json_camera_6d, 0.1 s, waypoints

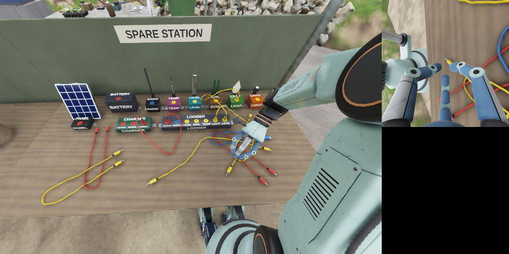R 193 112 527, -49 83 26, 46 0 89, 20, tips 0 -18 147, 16 9 147, -16 9 146. Base. Head -3 54. Camera 582, 0 -58 -81
{"arm": {"position": [0.193, 0.112, 0.527], "rotation": [-0.737, -0.557, 0.383, 0.463, -0.003, 0.886], "gripper": 0.020, "thumb": [0.000, -0.018, 0.147], "index": [0.016, 0.009, 0.147], "middle": [-0.016, 0.009, 0.146]}, "base": [0.000, 0.000, 0.000], "head": [-0.050, 0.949]}

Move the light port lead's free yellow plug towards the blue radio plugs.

{"arm": {"position": [0.206, 0.130, 0.557], "rotation": [-0.737, -0.553, 0.389, 0.466, 0.001, 0.885], "gripper": 0.020, "thumb": [0.000, -0.018, 0.146], "index": [0.016, 0.009, 0.147], "middle": [-0.016, 0.009, 0.146]}, "base": [0.000, 0.000, 0.000], "head": [-0.052, 0.947]}
